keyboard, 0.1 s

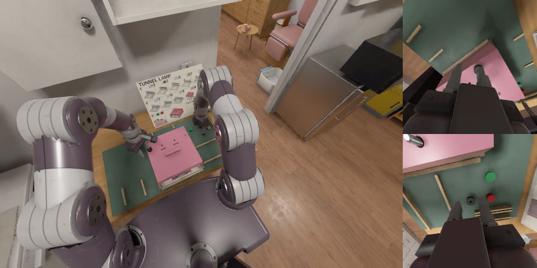R -2 748 517, 0 100 -1, -45 0 89, 41. L -281 663 332, -1 100 0, 37 1 93, 38. Base. Camera 830, 0 84 54, 100 0 0

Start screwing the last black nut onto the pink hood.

R> d4 f6 w2 L> d4 w7 q6
